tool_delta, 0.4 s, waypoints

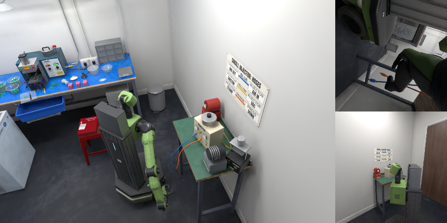R -96 1745 1005, 72 34 60, -64 1 77, 15, tips 17 26 106, 17 68 108, 7 44 74, -10 40 66. Base. Camera 2131, -5 65 76, 100 7 0

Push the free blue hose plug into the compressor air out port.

R546500516499500500501t500500500i500501500m500500500r500500500 B500500500
